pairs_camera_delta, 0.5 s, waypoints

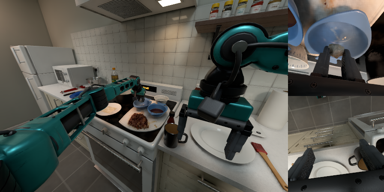R 147 114 241, 0 92 39, -86 -20 47, 94. L -21 28 772, 19 61 77, -93 -15 35, 27. Camera 1335, 0 -92 -39

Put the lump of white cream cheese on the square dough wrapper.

R: position x=+0 y=+1 z=+0 rotation rx=+0.1 ry=+0.0 rz=+0.0 | L: position x=-90 y=-16 z=-31 rotation rx=-2.1 ry=-0.5 rz=+1.1 grip=-1
